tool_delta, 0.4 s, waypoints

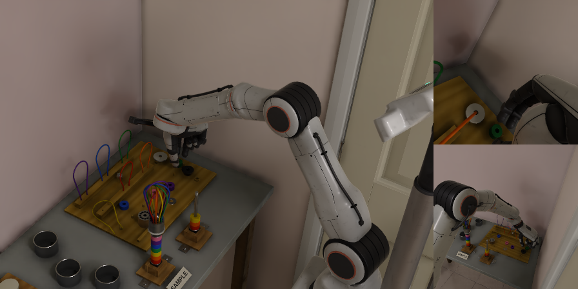R -31 1352 1611, 2 100 3, 26 -3 97, 30, tips 21 40 176, 34 92 178, 9 92 177, -14 57 94, -30 55 84. Base. Camera 1395, 4 63 78, 100 -6 0

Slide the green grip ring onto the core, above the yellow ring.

R503504507500501500501t500501500i500499500m500500500r500500500l500500499 B500500500
